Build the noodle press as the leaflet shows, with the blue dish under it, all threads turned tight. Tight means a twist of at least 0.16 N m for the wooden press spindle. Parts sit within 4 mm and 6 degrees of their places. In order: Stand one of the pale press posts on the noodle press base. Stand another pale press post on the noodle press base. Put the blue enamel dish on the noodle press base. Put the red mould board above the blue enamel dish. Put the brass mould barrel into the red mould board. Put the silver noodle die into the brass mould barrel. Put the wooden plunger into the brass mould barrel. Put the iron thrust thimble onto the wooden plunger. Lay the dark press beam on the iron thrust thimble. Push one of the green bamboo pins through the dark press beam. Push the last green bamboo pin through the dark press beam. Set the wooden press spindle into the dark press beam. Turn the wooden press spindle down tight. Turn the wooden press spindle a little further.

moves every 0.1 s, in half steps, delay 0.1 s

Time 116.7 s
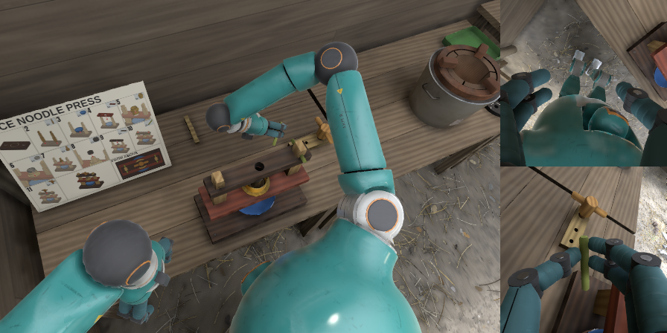C563 R534702383564571529575449458005t500489645i512512646m488512647e561626378 L474652270500600499534501594071t500545646i512457647m488457647e430609212

R400448446445446523500
R400448442451446519500e483474485
R402452439457448517500e472478483
R404454434465452514500e463484482
R407456431468456512500e453484477
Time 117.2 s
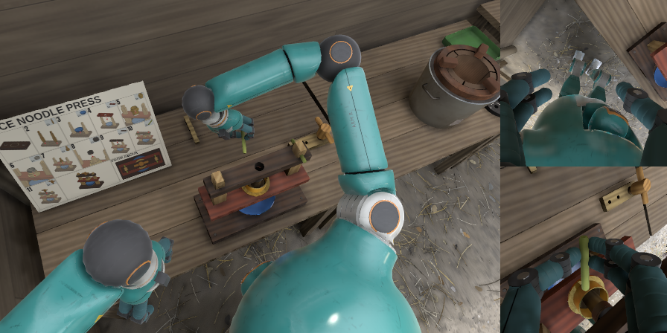C563 R509691368541589521589456513005t500489645i512512646m488512647e556620374 L474652270500600499534501594071t500545646i512457647m488457647e430609212

R410458427473460508500
R418464426477466507500
R442478439484478504500
R467490459492490501500
R486498480
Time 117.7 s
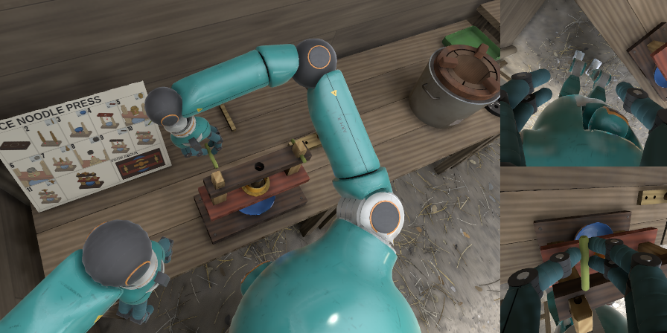C563 R491683351532594514584465542005t500489645i512512646m488512647e543618368 L474652270500600499534501594071t500545646i512457647m488457647e430609212

hold
R500500500
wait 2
R502500499
hold
R501502497497502499500
R501504497
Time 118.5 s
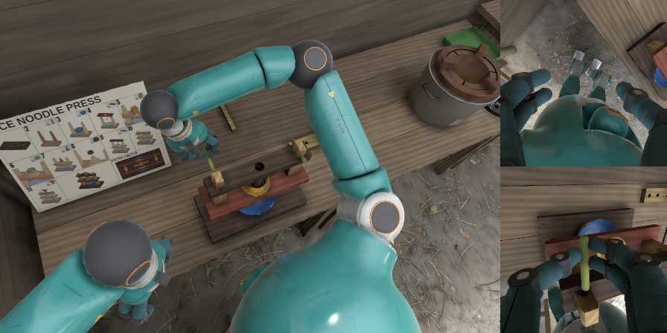C563 R491683350532594514584465542005t500489645i512512646m488512647e542618367 L474652270500600499534501594071t500545646i512457647m488457647e430609212

R502504495
R505502492
R505500492
R502502495
R500504496
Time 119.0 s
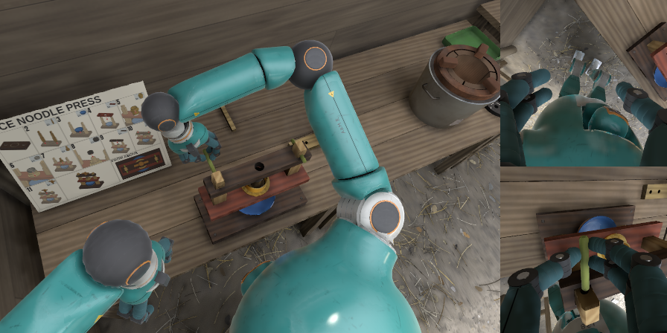C563 R492684349533594513584465542005t500489645i512512646m488512647e542618368 L474652270500600499534501594071t500545646i512457647m488457647e430609212

R502504495t500507497i500493497m500492497
R503502492
R503500492
R503500492
R503500492
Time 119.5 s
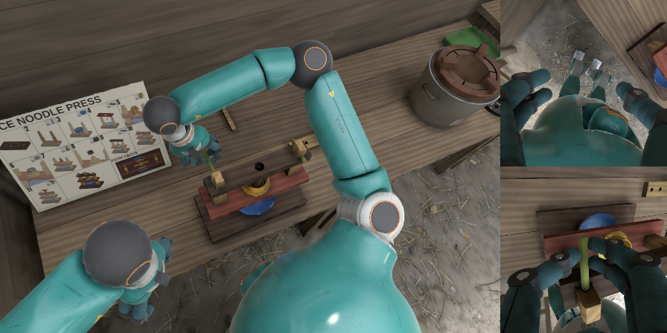C563 R492684347533594513584465542005t500489645i512512646m488511647e542618368 L474652270500600499534501594071t500545646i512457647m488457647e430609212

R503500492
R505498490
R505500490
R505500490
R503500492
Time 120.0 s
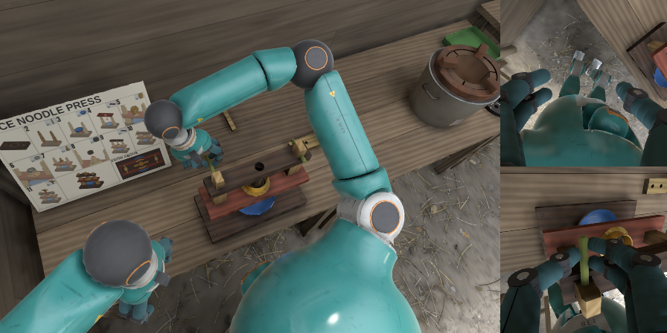C563 R494684345533594513584465542005t500489645i512512646m488511647e542618367 L474652270500600499534501594071t500545646i512457647m488457647e430609212

R503500492
R505500490
R505500490
Re500492496
hold
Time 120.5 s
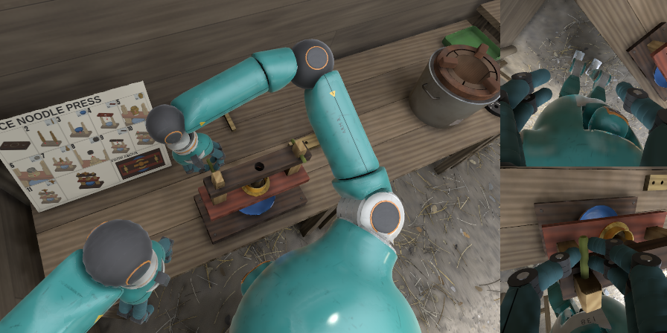C563 R495684342533594513584465542005t500489645i512512646m488511647e542617367 L474652270500600499534501594071t500545646i512457647m488457647e430609212

hold
hold
Rt500504499i500497499m500496499
Rt500501500i500499500m500499500
Rt500499500i500502500m500502500
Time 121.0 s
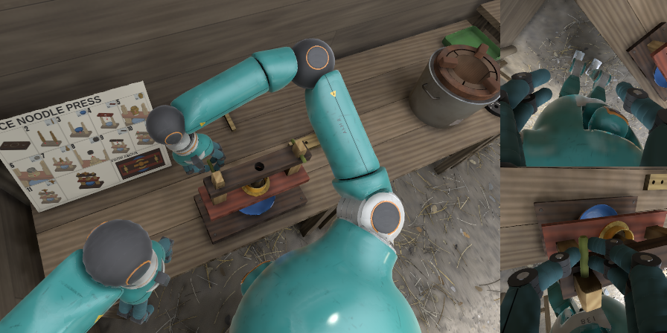C563 R495684342533594513584465542007t500488646i512512646m488512647e543616367 L474652270500600499534501594071t500545646i512457647m488457647e430609212

Rt500497500i500503500m500503500
Rt500496500i500504500m500504500
Rt500494500i500505500m500505500
Ri500503500
hold
